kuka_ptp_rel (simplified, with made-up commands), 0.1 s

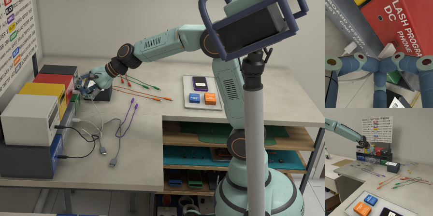R joints 7 6 101 52 23 -4, 616 4 1003, 72 21 -66, 56 -74 37, 0, tips 0 -7 133, 6 4 131, -7 6 133. Torso joints 114. Base. Camera -29 1102 1683, 24 -83 -51, -95 -31 6

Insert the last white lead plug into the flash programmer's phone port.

PTP_REL {A1 -0.15, A2 0.17, A3 -0.28, A4 -0.38, A5 -0.04, A6 0.46}
SET_thumb({thumb_x 0.0, thumb_y 2.0, thumb_z -2.0})
SET_index({index_x -1.0, index_y -1.0, index_z -2.0})
SET_middle({middle_x 1.0, middle_y -1.0, middle_z -2.0})
